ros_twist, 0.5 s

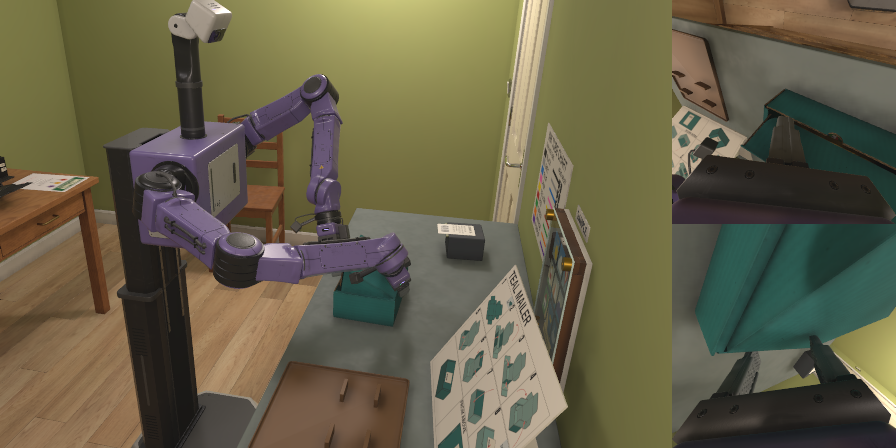R 595 -52 95, 5 71 -70, -65 55 52, 70. L 448 -64 106, 28 -42 -86, 7 91 -42, 0. Base. Camera 694 -1317 795, -18 90 -40, 98 21 2

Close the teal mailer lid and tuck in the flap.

right_twist: {linear: {x: 0.000, y: 0.000, z: -0.001}, angular: {x: -0.01, y: -0.03, z: 0.02}}
right_gripper: {position: 0.069}
left_twist: {linear: {x: -0.002, y: 0.000, z: -0.003}, angular: {x: 0.00, y: 0.00, z: 0.00}}
left_gripper: {position: 0.000}
cmd_vel: {linear: {x: 0.000, y: 0.000}, angular: {z: 0.000}}
